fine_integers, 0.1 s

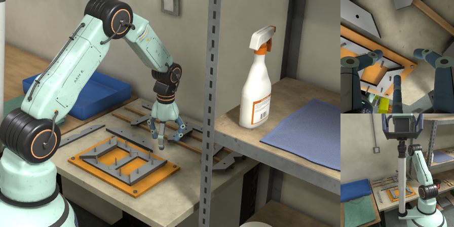R 456 191 80, -2 1 -100, 39 -92 -2, 69, tips 0 -40 147, 38 22 147, -38 22 146. Base. Camera -281 -1295 1059, 40 79 -47, 89 -45 1
45585,19110,7989,-30616,-6258,290,6900,0,-3988,14672,3777,2217,14672,-3787,2206,14639,0,0,0

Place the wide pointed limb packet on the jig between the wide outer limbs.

49700,22359,7889,-30589,-6264,189,6866,0,-3992,14667,3751,2180,14701,-3797,2171,14636,-6,-16,2
